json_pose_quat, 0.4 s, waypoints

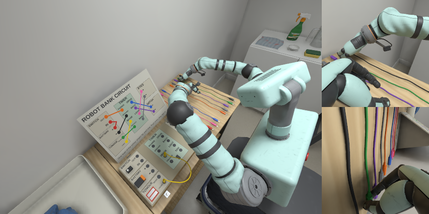R 740 -249 851, 73 1 -68, -1 100 0, 0, tips 13 30 104, 13 49 106, 6 36 56. L 532 -161 916, -48 -55 -68, -81 58 10, 12, tips 13 -22 105, 13 -57 105, 5 -36 62. Base. Camera 221 446 1568, 48 -43 -77, -74 -67 -9
{"right": {"position": [0.740, -0.249, 0.851], "rotation": [0.400, -0.006, 0.916, 0.003], "gripper": 0.000, "thumb": [0.013, 0.030, 0.104], "index": [0.013, 0.049, 0.106], "middle": [0.006, 0.036, 0.056]}, "left": {"position": [0.532, -0.161, 0.916], "rotation": [0.374, 0.433, -0.808, 0.141], "gripper": 0.012, "thumb": [0.013, -0.022, 0.105], "index": [0.013, -0.057, 0.105], "middle": [0.005, -0.036, 0.062]}, "base": [0.000, 0.000, 0.000]}

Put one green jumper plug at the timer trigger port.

{"right": {"position": [0.733, -0.251, 0.892], "rotation": [0.377, 0.035, 0.925, 0.021], "thumb": [0.014, 0.036, 0.102], "index": [0.014, 0.042, 0.104], "middle": [0.006, 0.038, 0.054]}, "left": {"gripper": 0.011, "index": [0.013, -0.056, 0.105], "middle": [0.005, -0.037, 0.063]}}
